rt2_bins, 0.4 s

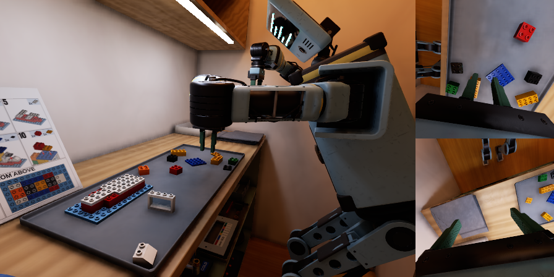R 402 -201 1125, -1 0 -100, 0 100 0, 110. L 456 200 916, 0 1 -100, 99 11 0, 31. Camera 115 890 1125, 43 -87 -22, -89 -46 6

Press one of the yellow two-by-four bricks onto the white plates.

0 128 128 128 128 128 128 0 119 81 111 128 128 128 184
